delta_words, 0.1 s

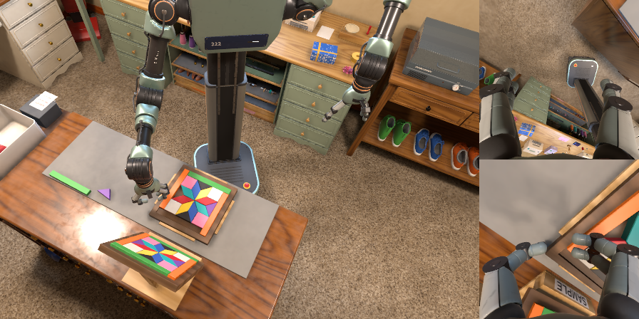R -273 1127 523, 0 100 0, 92 0 38, 34, tips 0 -26 130, 12 25 131, -12 25 131. L 432 857 745, 0 100 0, -99 0 -16, 126, tips 0 75 145, 12 -74 147, -12 -74 147. Base. Camera 2084, 5 84 54, 100 -6 0

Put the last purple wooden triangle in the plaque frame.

R left 65 away 14 ccw 11 open 1t500500500i500500500m500500500 L right 0 tipaway 0 B500500500
